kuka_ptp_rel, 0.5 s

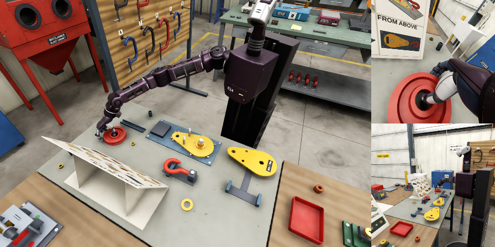R joints 66 39 -64 34 80 -43 14, 664 -376 20, 6 27 -96, 94 -34 -4, 49, tips 13 9 104, 20 70 105, 5 70 105, -8 34 55, -18 33 50. Torso joints 680. Base. Camera 844 371 787, -50 -50 -71, -72 70 2

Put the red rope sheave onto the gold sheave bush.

PTP_REL {A1 -0.20, A2 -1.00, A3 0.53, A4 -2.09, A5 0.66, A6 0.47, A7 -1.76}
GRIP(46.1)
SET_thumb({thumb_x 0.2, thumb_y 2.8, thumb_z 0.0})
SET_index({index_x 0.0, index_y -2.6, index_z 0.0})
SET_middle({middle_x 0.1, middle_y -2.7, middle_z -0.1})
